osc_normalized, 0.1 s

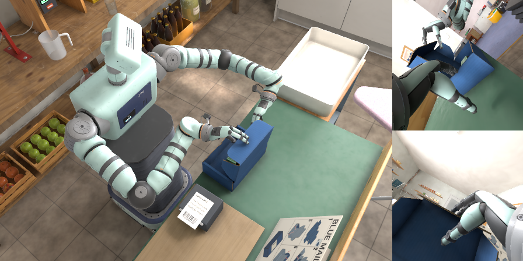R 547 100 211, 80 38 -47, 52 -3 85, 53, tips 7 -11 103, 19 52 108, -2 58 109. L 516 271 64, 18 -42 -89, -9 90 -44, 81, tips 13 10 103, 18 -85 105, 3 -89 105. Base. Camera 842 -472 1175, -38 43 -82, 80 60 -6

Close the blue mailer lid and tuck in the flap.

[0.003, -0.003, -0.047, 0.000, 0.000, 0.000, -0.23, 0.000, 0.000, 0.000, 0.000, 0.000, 0.000, 0.000, 0.000, 0.000, 0.000, 0.000, 0.000, 0.000, 0.000, 0.000, -0.74, 0.000, 0.000, 0.000, 0.000, 0.000, 0.000, 0.000, 0.000, 0.000, 0.000, 0.000, 0.000]
